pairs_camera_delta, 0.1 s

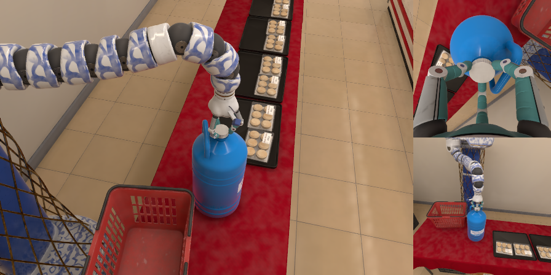R 49 -26 1076, -2 68 74, -99 -11 7, 42, tips 0 -29 146, 25 14 146, -26 15 146. Camera 1194, 2 -67 -74

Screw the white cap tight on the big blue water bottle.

position x=-1 y=-1 z=-2 rotation rx=-0.6 ry=+20.1 rz=+21.7 grip=-15 thumb thumb_x=+0 thumb_y=+21 thumb_z=-9 index index_x=-28 index_y=-15 index_z=-16 middle middle_x=+28 middle_y=-16 middle_z=-16
